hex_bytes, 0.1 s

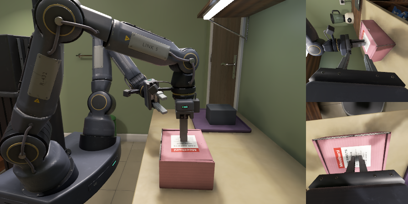R 90 246 570, 3 100 0, 7 0 100, 11. L 35 181 701, 44 22 -87, 4 96 26, 45. Base. Camera 341, 0 24 97, 100 1 0

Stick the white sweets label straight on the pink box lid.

7FF83E82C800800800E59800800800800800800964800800800
